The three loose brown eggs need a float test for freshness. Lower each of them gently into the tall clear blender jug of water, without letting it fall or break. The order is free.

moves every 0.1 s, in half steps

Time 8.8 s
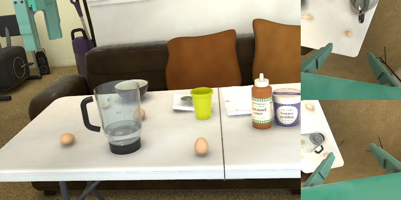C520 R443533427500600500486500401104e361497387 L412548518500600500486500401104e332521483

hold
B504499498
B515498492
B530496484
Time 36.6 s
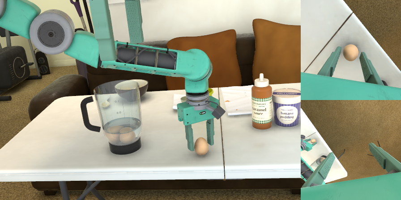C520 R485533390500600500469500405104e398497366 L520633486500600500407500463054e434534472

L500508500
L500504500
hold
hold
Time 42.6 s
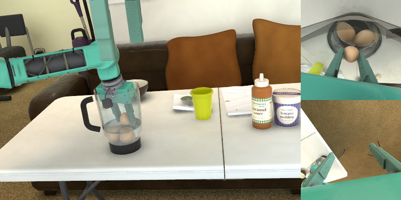C520 R485533390500600500469500405104e398497366 L465620516512597523412500547040e374547458

hold
L500502500
hold
hold
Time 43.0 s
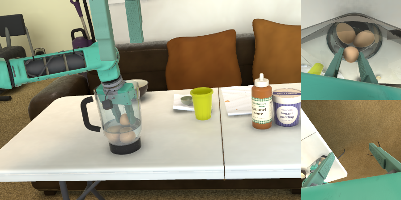C520 R485533390500600500469500405104e398497366 L465620516512597523412500547040e374547458

L500500500500500500514
hold
hold
hold
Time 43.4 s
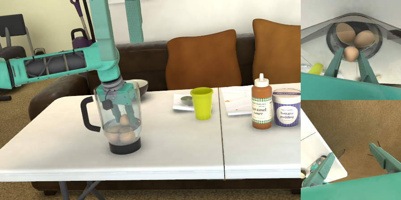C520 R485533390500600500469500405104e398497366 L465620516512597523412500547043e374547458

hold
hold
hold
hold
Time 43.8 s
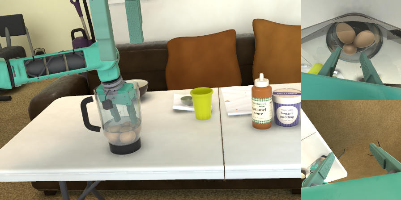C520 R485533390500600500469500405104e398497366 L465620516512597523412500547054e374547458

hold
hold
L500480500
L500458500
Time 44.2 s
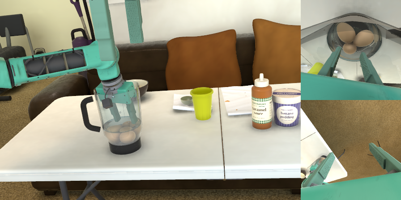C520 R485533390500600500469500405104e398497366 L465618516512597523412500547054e374547458

L500436500
L500426500
L500408500
L500398500
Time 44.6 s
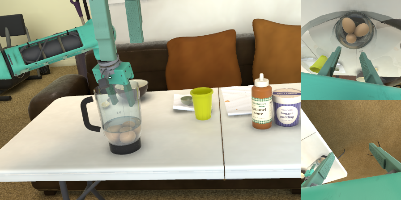C520 R485533390500600500469500405104e398497366 L465601516513596523412500547054e373545458

L502392499496500502500
L507390496496500504500
L524396486492500506500
L542408472488500508500
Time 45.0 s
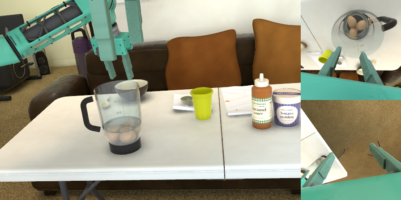C520 R485533390500600500469500405104e398497366 L468580514510598519412500547054e378542460

L564428462486500507500
L580444454486500507500
L585466451487500506500
L583478452487500506500
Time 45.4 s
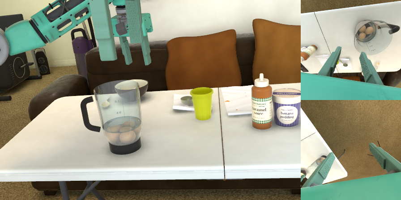C520 R485533390500600500469500405104e398497366 L483570505505599510412500547054e393537467

L569490459489500505500
L557494467493500504500
L538500477495500503500
L523500484
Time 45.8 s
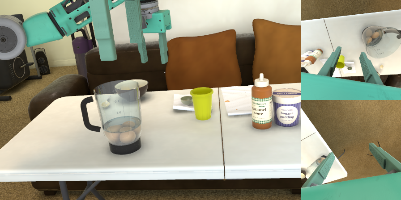C520 R485533390500600500469500405104e398497366 L494569498502600505412500547054e405533470

L512500492
L504500498
hold
hold
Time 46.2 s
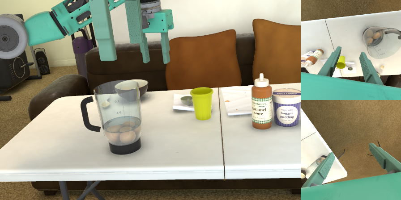C520 R485533390500600500469500405104e398497366 L495569498502600505412500547054e406533470

hold
hold
hold
hold
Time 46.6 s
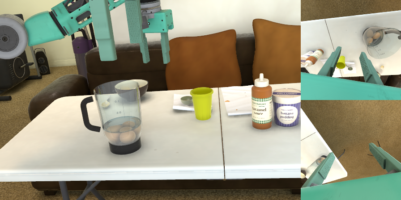C520 R485533390500600500469500405104e398497366 L495569498502600505412500547054e406533470

hold
hold
hold
hold
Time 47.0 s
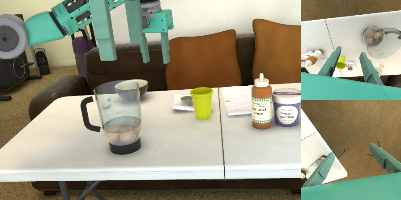C520 R485533390500600500469500405104e398497366 L495569498502600505412500547054e406533470

hold
hold
hold
hold
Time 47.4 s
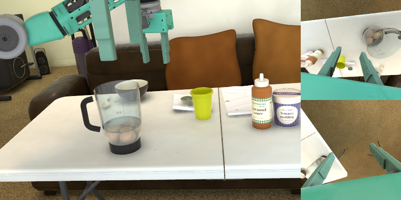C520 R485533390500600500469500405104e398497366 L495569498502600505412500547054e406533470

done
